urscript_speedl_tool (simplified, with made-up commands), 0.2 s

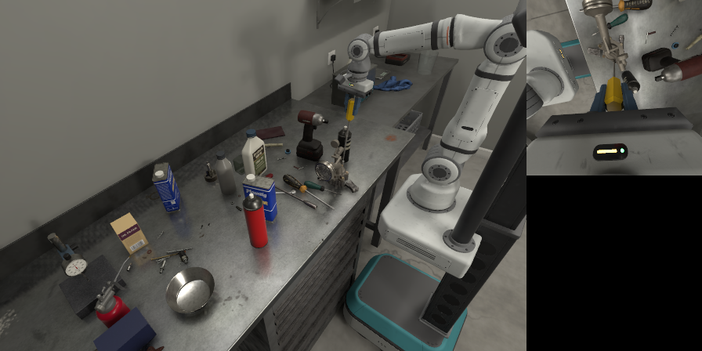R 276 535 982, -4 100 3, -66 -5 75, 25. Base. Camera 853, -6 64 77, 100 10 0

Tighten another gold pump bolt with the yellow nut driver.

speedl(in_tool([-0.003, -0.001, 0.001, 0.00, 0.01, -2.23]), a=5)
rq_move(220)
set_base([0.000, 0.000, 0.00])
